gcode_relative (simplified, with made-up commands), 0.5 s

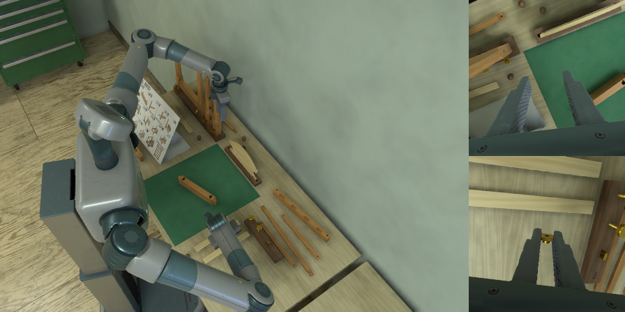R 430 -69 859, 23 8 -97, 91 33 24, 17. L 502 480 1081, 1 0 -100, 14 -99 0, 48. Base. Camera 252 -762 2448, 15 58 -80, 97 -23 2

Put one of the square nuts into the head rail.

T1 G91 G1 X-0.1 Y-0.6 Z0.0 A0.2 B0.0 C0.0 S0.0
T2 G91 G1 X-0.1 Y-0.7 Z0.4 A0.1 B0.0 C0.0 S47.9
M100 (base) -28.7 69.9 5.4
